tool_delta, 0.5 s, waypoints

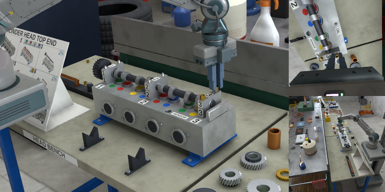R 150 521 1137, 0 100 0, 84 1 54, 12. Base. Camera 712, -4 43 90, 100 9 0

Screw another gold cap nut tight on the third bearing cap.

R500501500500500630496
